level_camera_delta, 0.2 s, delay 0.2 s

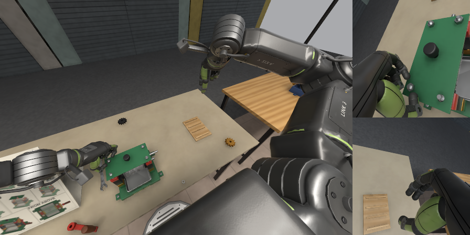R 111 267 423, -1 100 1, 12 0 99, 38, tips 15 21 124, 23 74 125, 6 73 125, -10 40 66, -21 39 59. L -269 469 191, 0 100 -2, -33 -2 -95, 14, tips 17 -27 106, 17 -69 107, 6 -44 72, -10 -41 63, -22 -39 57. Base. Head -28 47. Camera 1423, 0 73 68, 100 0 0

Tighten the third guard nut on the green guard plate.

R499500499500500500499t500500500i500500500m500501500r500500500l500500500 L498499499501413501489t500500500i500503501m500500503r500500503l500500503 B500500500
